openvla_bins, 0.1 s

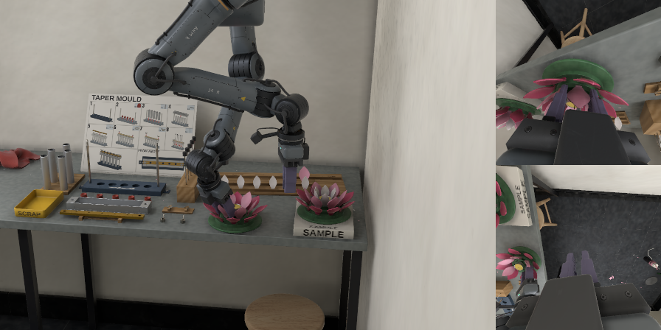R 108 56 1702, -1 94 35, 12 35 -93, 15. L -68 141 2011, 32 70 64, -75 -22 62, 41. Base. Camera 898, 1 -93 -36

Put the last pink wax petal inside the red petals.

128 128 128 128 128 128 41 128 122 126 128 128 128 112 128 128 128
